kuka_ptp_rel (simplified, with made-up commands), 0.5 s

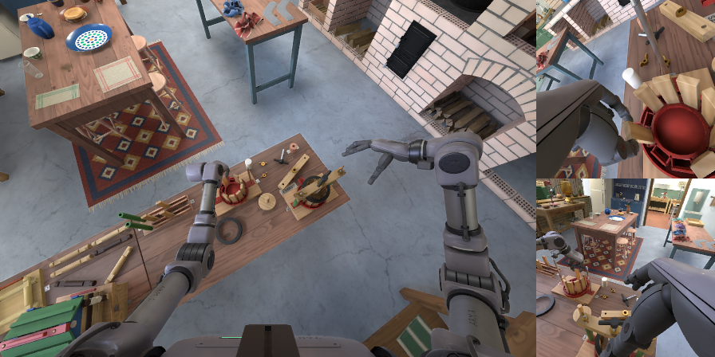R joints 16 47 116 84 -86 9, 461 -291 459, -26 42 -87, 86 52 0, 96, tips 15 -12 123, 26 105 124, 5 106 125, -16 106 122, -40 102 103. L joints 20 -1 68 11 -62 -33, 550 232 133, -12 12 -99, -86 48 17, 14, tips 15 -27 124, 22 -66 125, 5 -45 63, -12 -43 56, -28 -40 51. Torso joints 694. Base. Head 0 69. Camera 216 0 981, 36 0 -93, 0 -100 0

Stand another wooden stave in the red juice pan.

L: PTP_REL {A1 -2.47, A2 0.61, A3 9.22, A4 -1.88, A5 -5.53, A6 4.56}
L: GRIP(22.8)
L: SET_thumb({thumb_x -0.2, thumb_y 6.5, thumb_z 0.0})
L: SET_index({index_x 1.2, index_y -7.1, index_z 0.2})
L: SET_middle({middle_x 0.0, middle_y 1.6, middle_z 7.1})
L: SET_ring({ring_x -0.1, ring_y 1.1, ring_z 5.0})
L: SET_little({little_x 0.9, little_y 2.3, little_z 6.4})
